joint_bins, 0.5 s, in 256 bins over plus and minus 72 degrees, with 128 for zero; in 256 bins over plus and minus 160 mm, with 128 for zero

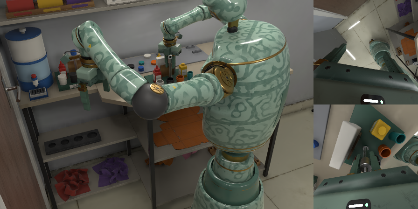R joints 104 60 -103 118 120 -100 0, 423 -274 110, -1 -1 -100, -100 3 1, 24. L joints 144 70 -113 101 162 -138 84, 413 410 324, 0 0 -100, 0 -100 0, 110. Torso joints 326. Base. Camera -134 1150 889, 34 -76 -56, -92 -39 -3

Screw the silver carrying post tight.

128 128 128 128 128 128 129 80 128 128 128 128 128 128 128 255 128 128 128 128
